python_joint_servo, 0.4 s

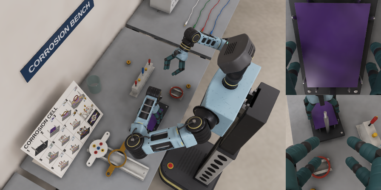R joints 16 44 -15 137 80 -87 65, 364 -95 1078, 11 66 -74, 99 -17 0, 39, tips 19 -28 131, 19 28 131, -19 28 131, -19 -28 131. L joints 61 43 -88 120 -118 89 83, 354 128 903, 0 7 -100, 100 9 1, 110, tips 18 63 131, 19 -63 131, -19 -63 131, -19 63 131. Torso joints 780. Base. Camera 49 750 2329, 25 -43 -87, -84 -54 3
right.servo_j([0.277, 0.772, -0.256, 2.383, 1.403, -1.515, 1.140])
right.gripper.move(0.039)
right.move_thumb(0.019, -0.028, 0.131)
right.move_index(0.019, 0.028, 0.131)
right.move_middle(-0.019, 0.028, 0.131)
right.move_ring(-0.019, -0.028, 0.131)
left.servo_j([1.062, 0.746, -1.535, 2.088, -2.065, 1.560, 1.449])
left.gripper.move(0.110)
left.move_thumb(0.018, 0.063, 0.131)
left.move_index(0.019, -0.063, 0.131)
left.move_middle(-0.019, -0.063, 0.131)
left.move_ring(-0.019, 0.063, 0.131)
torso.move(0.780)
base.move(0.000, 0.000, 0.000)

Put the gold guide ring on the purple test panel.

right.gripper.move(0.040)
right.move_index(0.019, 0.029, 0.131)
right.move_middle(-0.019, 0.029, 0.131)
right.move_ring(-0.019, -0.029, 0.131)
left.servo_j([1.105, 0.768, -1.490, 2.140, -1.999, 1.616, 1.458])
